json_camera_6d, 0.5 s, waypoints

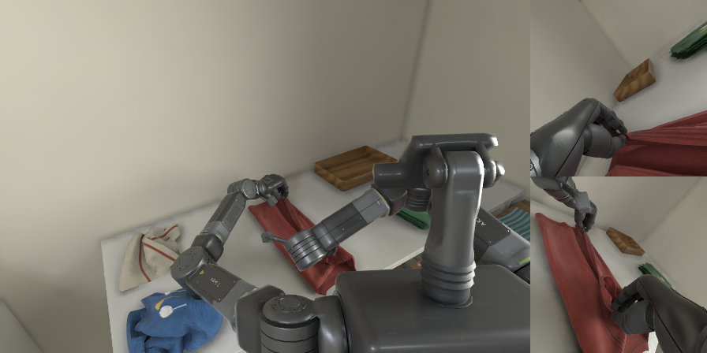R 145 221 854, 16 71 69, 41 -68 60, 0, tips 15 43 123, 21 57 126, 3 55 126, -13 57 123, -29 57 110. L 66 73 1123, 37 54 76, -55 79 -29, 0, tips 15 -42 124, 22 -55 126, 3 -55 125, -13 -57 123, -29 -59 110. Base. Camera 675, -5 -86 -51
{"right": {"position": [0.145, 0.221, 0.854], "rotation": [-0.899, -0.186, 0.397, 0.409, -0.683, 0.605], "gripper": 0.000, "thumb": [0.015, 0.043, 0.123], "index": [0.021, 0.057, 0.126], "middle": [0.003, 0.055, 0.126], "ring": [-0.013, 0.057, 0.123], "little": [-0.029, 0.057, 0.110]}, "left": {"position": [0.066, 0.073, 1.123], "rotation": [0.753, 0.307, -0.582, -0.546, 0.786, -0.292], "gripper": 0.000, "thumb": [0.015, -0.042, 0.124], "index": [0.022, -0.055, 0.126], "middle": [0.003, -0.055, 0.125], "ring": [-0.013, -0.057, 0.123], "little": [-0.029, -0.059, 0.110]}, "base": [0.000, 0.000, 0.000]}

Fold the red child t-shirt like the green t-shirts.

{"right": {"position": [0.146, 0.221, 0.854], "rotation": [-0.898, -0.186, 0.398, 0.409, -0.683, 0.605], "gripper": 0.035, "thumb": [0.015, 0.021, 0.124], "index": [0.021, 0.072, 0.125], "middle": [0.004, 0.072, 0.125], "ring": [-0.012, 0.072, 0.121], "little": [-0.027, 0.074, 0.109]}, "left": {"position": [0.066, 0.073, 1.123], "rotation": [0.753, 0.307, -0.582, -0.545, 0.786, -0.292], "gripper": 0.036, "thumb": [0.015, -0.022, 0.124], "index": [0.021, -0.072, 0.125], "middle": [0.004, -0.072, 0.125], "ring": [-0.013, -0.072, 0.121], "little": [-0.027, -0.074, 0.110]}, "base": [0.000, 0.000, 0.000]}
